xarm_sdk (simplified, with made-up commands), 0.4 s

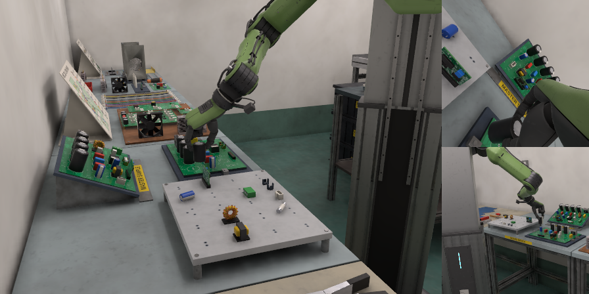R 288 -508 59, -26 -25 -93, 67 -74 1, 17, tips 17 25 124, 16 68 125, 7 45 63, -10 43 56. Base. Camera 1205 -19 414, -86 -40 -33, -41 91 -2
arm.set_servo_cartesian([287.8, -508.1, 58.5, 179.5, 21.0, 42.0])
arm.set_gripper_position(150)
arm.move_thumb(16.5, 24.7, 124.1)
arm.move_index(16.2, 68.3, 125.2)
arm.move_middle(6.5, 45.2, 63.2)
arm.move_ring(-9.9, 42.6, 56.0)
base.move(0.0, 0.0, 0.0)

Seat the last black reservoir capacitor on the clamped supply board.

arm.set_servo_cartesian([261.5, -541.6, 36.5, 178.3, 21.3, 34.3])
arm.set_gripper_position(18)
arm.move_thumb(18.4, 44.6, 118.2)
arm.move_index(18.3, 49.1, 119.5)
arm.move_middle(6.6, 44.4, 63.7)
arm.move_ring(-9.9, 42.7, 55.9)
